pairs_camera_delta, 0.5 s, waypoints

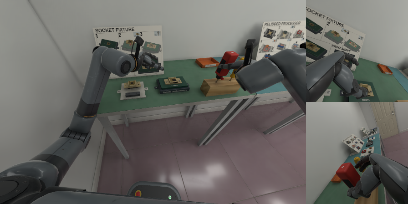R 350 -165 464, -16 -36 92, 98 -13 13, 64, tips 17 6 124, 27 87 125, 6 87 125, -16 88 121. L 21 -186 497, 83 13 54, 32 68 -66, 50, tips 17 -1 123, 28 -91 125, 6 -44 75, -13 -40 67. Base. Camera 402, 0 -69 -73

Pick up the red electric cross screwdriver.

R: position x=-4 y=-12 z=+19 rotation rx=+0.0 ry=+0.3 rz=+0.3 grip=+1 thumb thumb_x=+0 thumb_y=-1 thumb_z=+0 index index_x=+0 index_y=+0 index_z=+0 middle middle_x=+0 middle_y=+0 middle_z=+0 ring ring_x=+0 ring_y=+0 ring_z=+0 | L: position x=+0 y=+0 z=+0 rotation rx=+0.0 ry=+0.1 rz=+0.0 grip=-1 thumb thumb_x=+0 thumb_y=+0 thumb_z=+0 index index_x=+0 index_y=+1 index_z=+0 middle middle_x=+0 middle_y=+0 middle_z=+0 ring ring_x=+0 ring_y=+0 ring_z=+0
